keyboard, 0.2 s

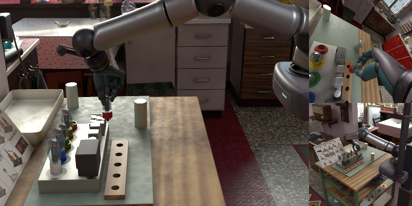R -151 491 1206, 0 100 0, 39 0 92, 19, tips 15 29 124, 24 64 125, 5 62 125, -10 42 56, -22 42 51. Base. Camera 703, 0 39 92, 100 1 0

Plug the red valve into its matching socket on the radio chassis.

> a10 r4 w7 q8 x15
